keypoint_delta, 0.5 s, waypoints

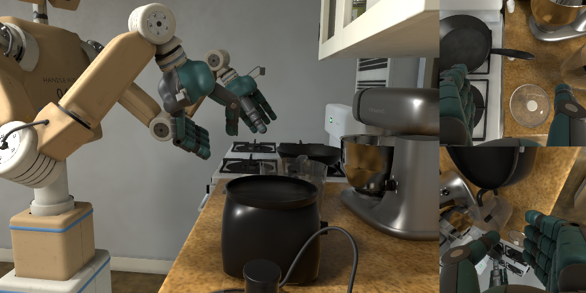R -11 110 772, 44 82 35, -89 44 10, 44, tips 0 -38 180, 43 32 183, 14 32 183, -14 32 183, -43 32 183. L 144 136 1191, 57 82 -9, -14 -1 -99, 156, tips 0 97 180, 43 -93 183, 14 -93 183, -14 -93 183, -43 -93 183. Camera 346, 0 18 98, 100 0 0

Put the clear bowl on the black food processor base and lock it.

R600522576494498518504514453t500500501i500502500m500502500r500502500l500502500 L501501502500500501499499502
